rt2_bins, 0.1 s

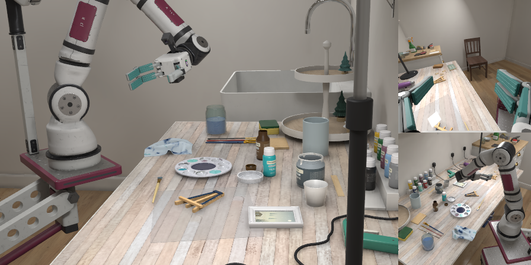R 424 -359 304, -88 -44 -19, -43 90 -12, 113. Camera -220 -1530 532, 54 80 -27, 82 -57 -4

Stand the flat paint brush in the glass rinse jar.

0 129 123 123 136 117 129 27
